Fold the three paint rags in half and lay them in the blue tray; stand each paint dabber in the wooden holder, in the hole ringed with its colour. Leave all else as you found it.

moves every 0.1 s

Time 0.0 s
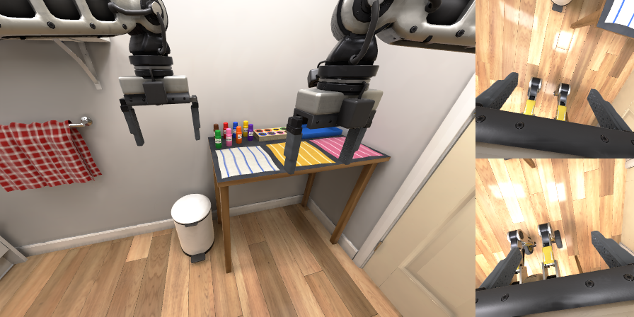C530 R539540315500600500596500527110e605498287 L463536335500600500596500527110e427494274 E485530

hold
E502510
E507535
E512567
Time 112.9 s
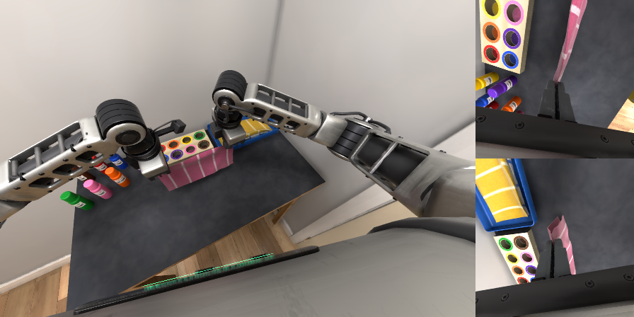C555 R493601336490598517547520414002e566567311 L449601312492598518547520414003e395563264 E488555

R494488525506501503500 L494487527506502502500
R495490526506501503500 L495489527506502502500
R496492525506501504500 L495492526507501502500
R497494525506501503500 L496495526507501502500
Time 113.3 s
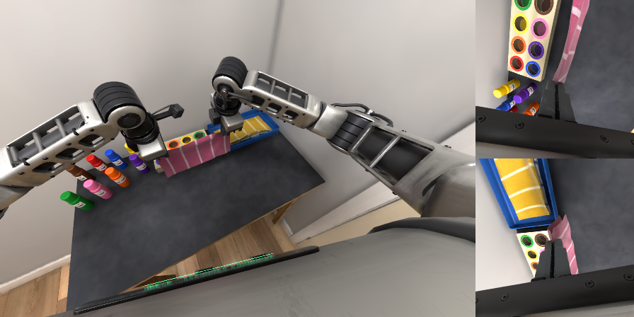C555 R491597347486596526544529415002e565564313 L447596324489596527544529415003e396561267 E488555

R498497525505501502500 L498498525505501502500
R499499524504501502500 L500499526504501501500
R501499525504500502500 L501499527504501500500
R503499526504500502500 L502499527504501500500
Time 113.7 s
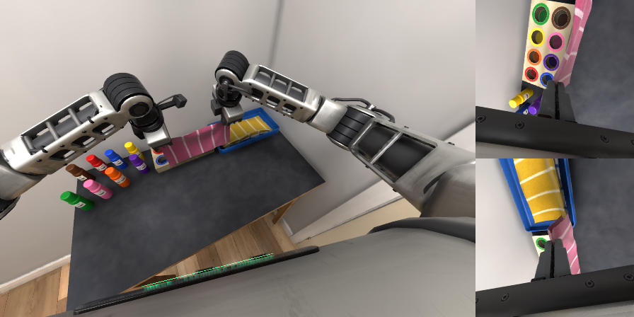C555 R490596357484594531543535417002e564562314 L447596335489594533543535416003e399560271 E488555

R504499527504501502500 L503499527504501501500
R505499527503501502500 L504499527504501501500
R506499526503500502500 L506499527504501500500
R507499526504500502500 L507499527504501500500
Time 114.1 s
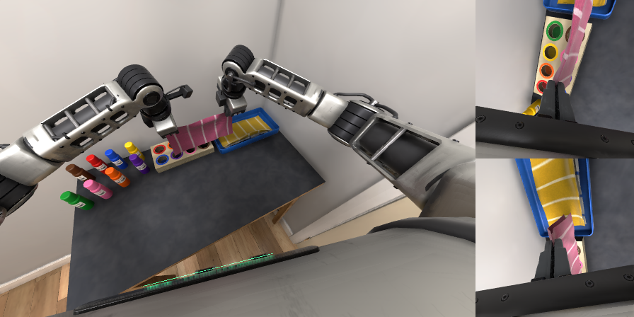C555 R493596369481592535541540418002e565560315 L449595347489592538541540418003e404559276 E488555

R508499525504501501500 L509499525504501501500
R509499524503501501500 L510499523504501501500
R510499522503500502500e502500500 L511499522504501500500
R513500520e503501499 L512500521503501500500
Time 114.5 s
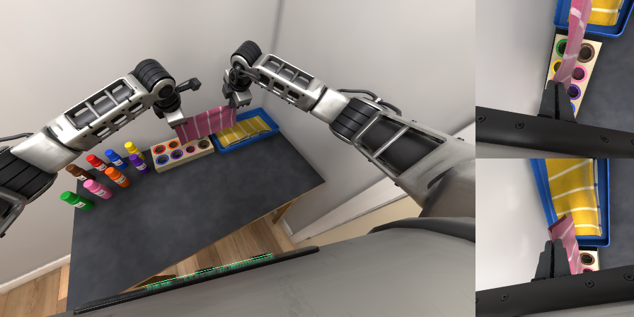C555 R497595379480590540540545420002e565558315 L453595357488589543540544419003e410558281 E488555

R514501519502500501500 L514500520503501500500
R515500520503500501500 L516500520
R516500520 L517500520503500500500
R518500520502500501500 L518500520503501499500
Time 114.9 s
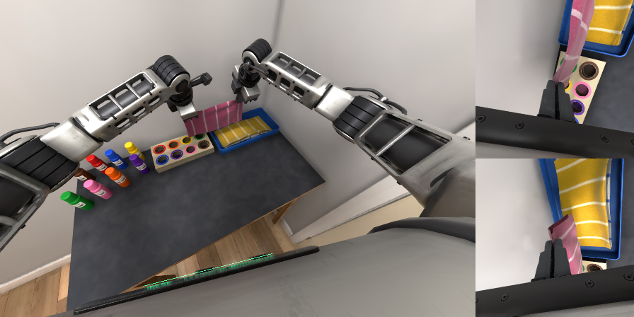C555 R503596388479588542539547421002e567558315 L460595366489588547539547421003e418557286 E488555

R519500520502500501500 L519500519503501499500
R519500519502500501500 L519500519
R519500518502500501500 L520500518502501500500
R519500517502500501500 L520500517503501500500
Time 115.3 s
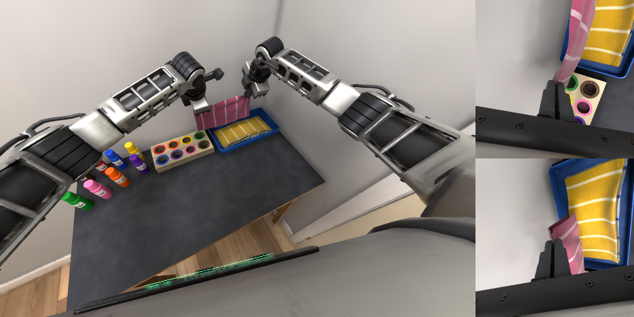C555 R512596396477587544539550422002e569556316 L469595374490586549538549422003e428556291 E488555

R521502517503500501500 L522502517503501500500
R524503517503500501500 L524503517503501500500
R525506516502500501500 L525505517503501500500
R523507516502501501500 L523507516503501500500
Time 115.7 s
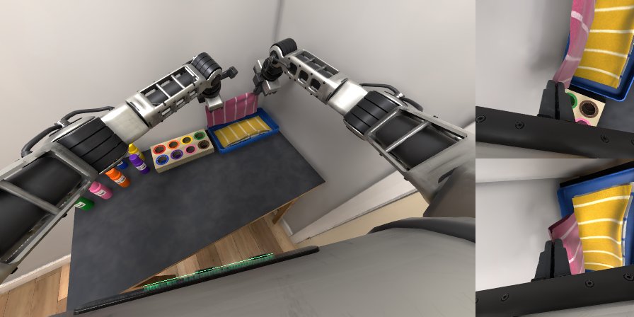C555 R522598403476585547538553424002e572555316 L479597382491584553537552423003e440554294 E488555

R516509514503501501500 L516509513504500500500
R509511511503500501500 L509510511504500500500
R501514510504500502500 L502514511504501501500
R496516511505500503500 L497516511505501502500
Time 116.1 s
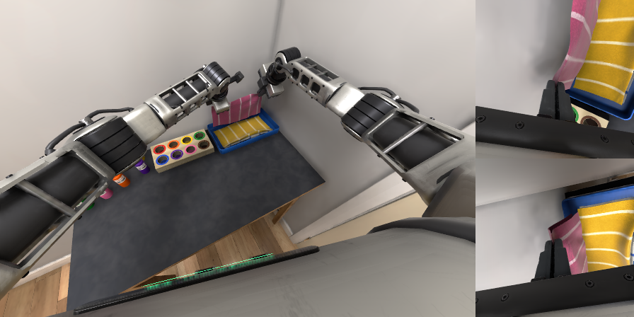C555 R525602408475583550536556426002e571556315 L482601386490582557537556426003e448554295 E488555

R495515509505500502500 L495515509504500502500
R496510506 L496510506503500501500
R498504503 L498504503
hold
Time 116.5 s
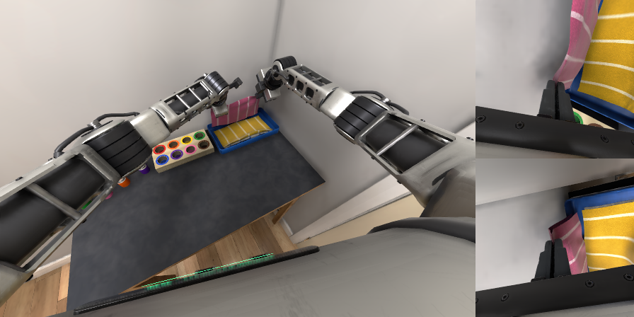C555 R523607411473580554535560428002e567558315 L480606389489579561535560428003e450555294 E488555

hold
R500500500
hold
hold
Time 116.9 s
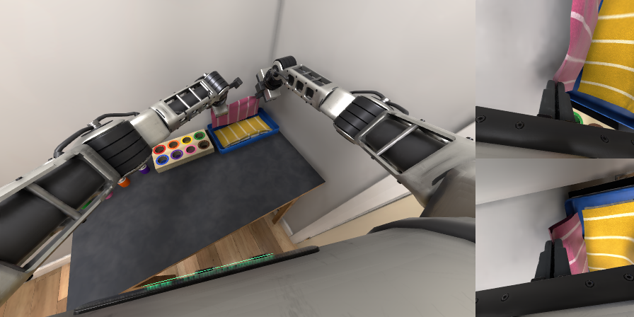C555 R523607411473580554535560428002e567558315 L480606389489579561535560428003e450555294 E488555

hold
hold
hold
hold
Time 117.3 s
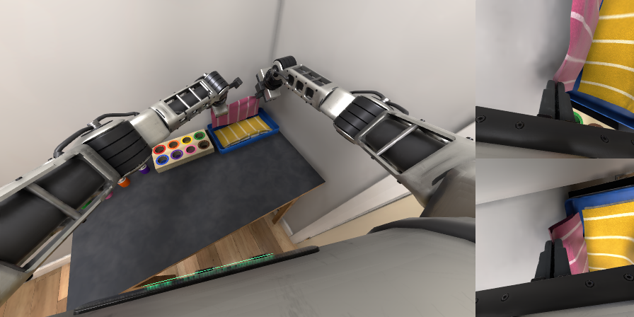C555 R523607411473580554535560428002e567558315 L480606389489579561535560428003e450555294 E488555

hold
hold
hold
hold
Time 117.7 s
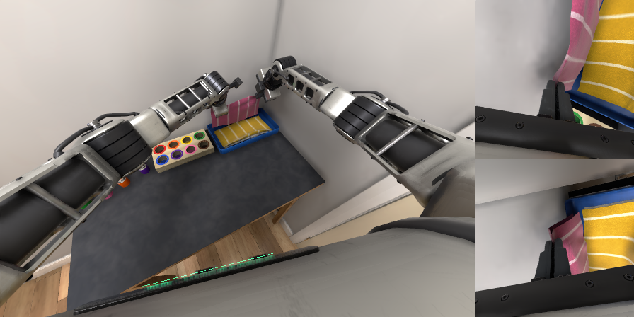C555 R523607411473580554535560428002e567558315 L480606389489579561535560428003e450555294 E488555

hold
hold
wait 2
Re496507498
R500500501e493511496
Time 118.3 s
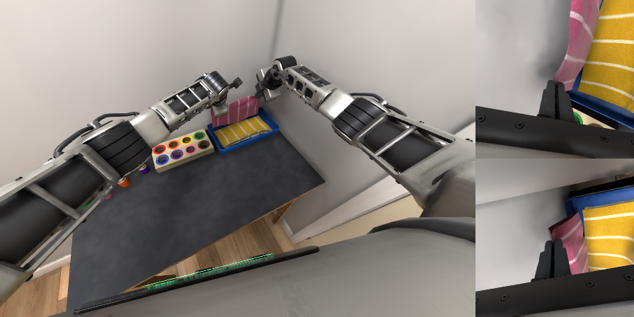C555 R523607411473580554535560428002e567559315 L480606389489579561535560428003e450555294 E488555

Re491511496
Re491510496
R500500500501500500500e491510496
Re490510496
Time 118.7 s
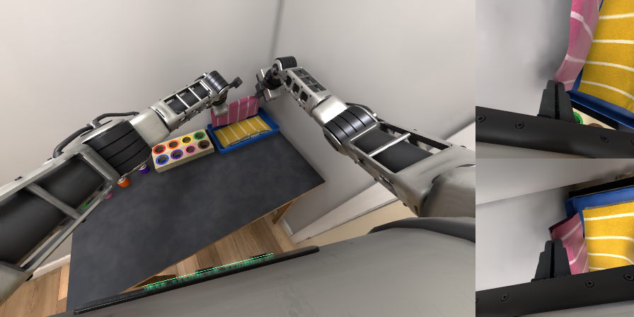C555 R523607411473580554535560429002e563563313 L480606389489579561535560428003e450555294 E488555

Re488509496
Re489507497
R500500500
hold
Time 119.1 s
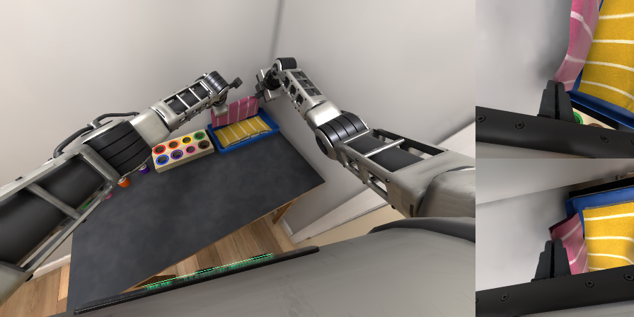C555 R523607411473580554536561429002e559566312 L480606389489579561535560428003e450555294 E488555

hold
R500501499 L501502499
R501502499 L501504499
R502505497499500500500 L502506498500500499500
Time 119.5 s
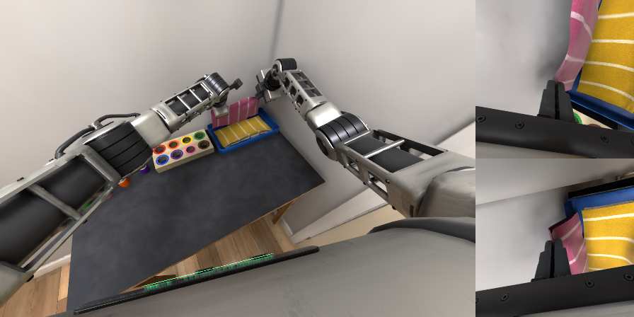C555 R524607411473580554536560429002e559566312 L481607389489579561535560428003e451555294 E488555

R502506496e506502499 L502508496
R503508494499500500500 L503509494499500500500
R504508493499500499500 L503509494498499500500
R504508493499500499500 L504508493
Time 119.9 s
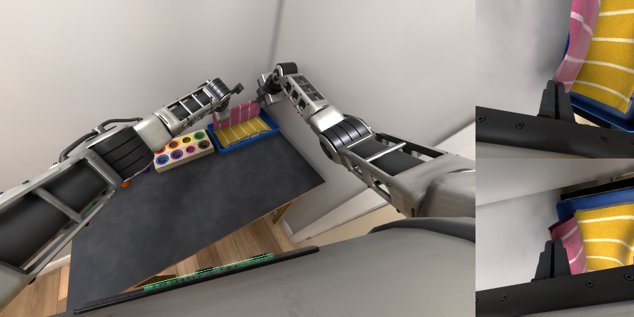C555 R525611408474581553536559428002e562568311 L482611387489580559536559428003e451557293 E488555

R504508493499500499500 L503508492498499500500
R504508492498500500500 L503508492
R505508492 L505508492498500500500
R505508492499500499500 L504508492498500500500
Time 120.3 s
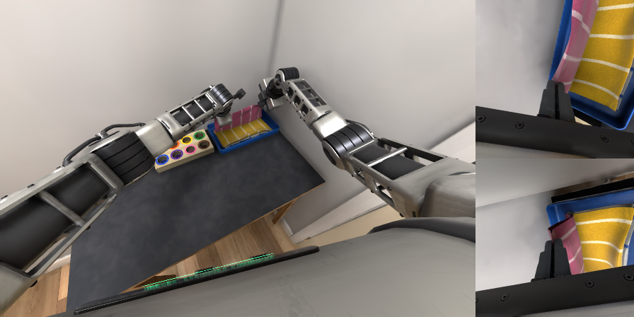C555 R527614404474582551536557426002e564571309 L484614383489581557537557426003e451559292 E488555

R504508492 L504508492498499500500
R503507493499500499500 L504508492
R504509492498500500500 L505508492498500500500
R504508492498499500500 L504508492498500500500
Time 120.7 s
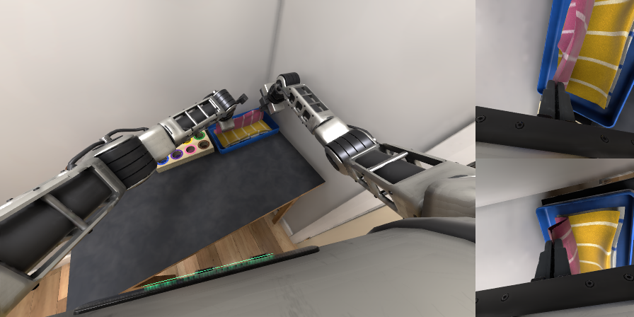C555 R529618401475584549537555425002e566573306 L486618380488583555537555425003e451561291 E488555

R504508493 L503508492498499500500
R504509493499500499500 L503509492e500501500
R504508492499500499500 L504508493498500500500e501500500
R504508492498500499500 L504508493498500500500
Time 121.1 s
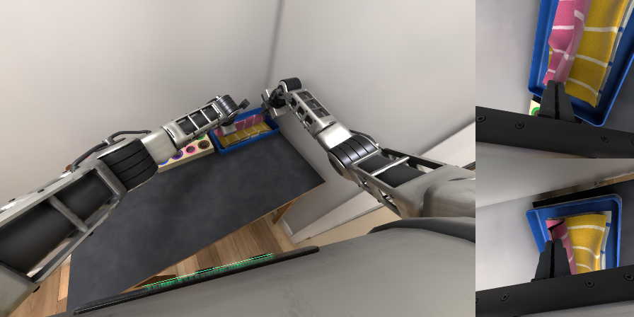C555 R531621398476585547538553424002e568575304 L487621376488584552538553424003e451562291 E488555

R504509492 L504509492498499500500
R504508493499500499500 L504508492498499500500
R504508493499500499500 L504507492
R504508492498500499500 L505508492498500500500
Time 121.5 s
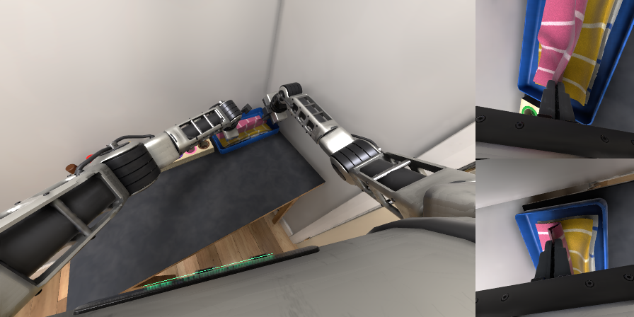C555 R532625395478586545539551423002e570577302 L489625373487586550539551423003e452564290 E488555

R504508492 L504509492
R504508492498500500500 L504508492498500500500
R505508492 L504507492498499500500
R505506492499500499500 L504507492498499500500
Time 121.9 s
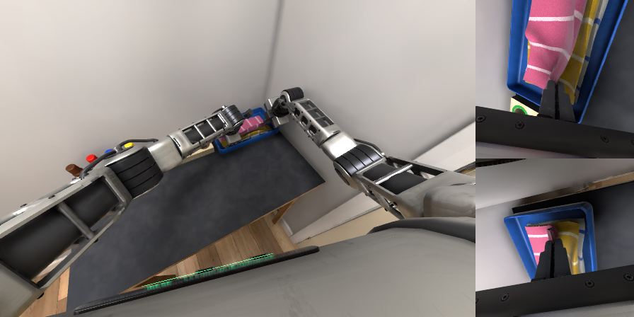C555 R534628391478587543539549422002e572579300 L491628369487587548539549422003e453565289 E488555

R504506492499500499500 L504507492498500500500
R502505494 L503505494
R502503497499500500500 L502503496
hold
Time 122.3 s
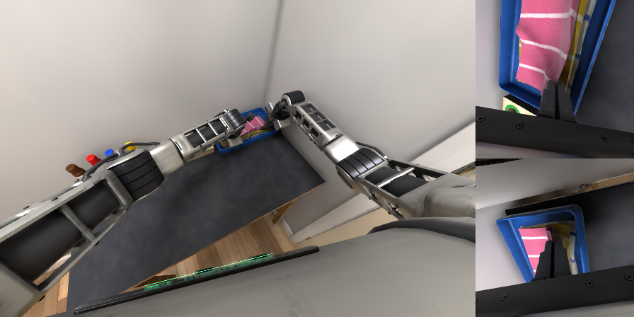C555 R535630389479588542539547421002e574580299 L492630367487588546539547421003e453567288 E488555

hold
R500500500
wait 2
R500500500500500500512 L500500500499500500511
hold
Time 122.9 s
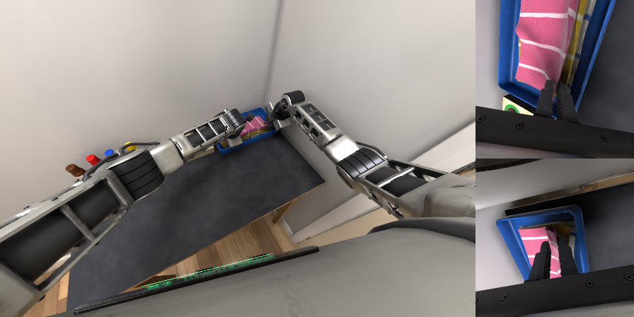C555 R535630389479588542539547421014e574580299 L492630367487588546539547421014e453567288 E488555

hold
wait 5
L500499500500500500503
R500497499499500499500 L500496500499500499500
R500493499498500498506 L501493499498500498507
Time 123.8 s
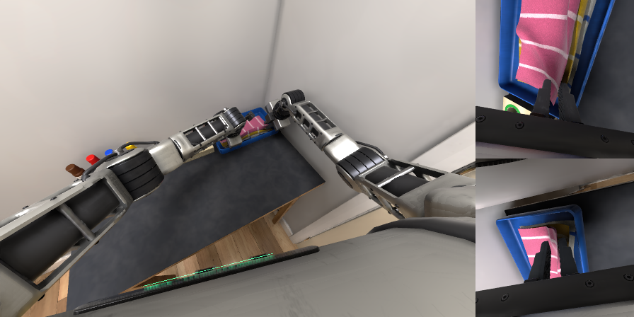C555 R535629389479589541540546421014e574580299 L492629367488589545539546420014e453567288 E488555

R501487498496500498500 L501487497496500498500
R502483496494500497509e498494506 L502483496495499498507
R500481494494500497500 L500482494494499498500
R497482492495500498504 L496482492494499498504
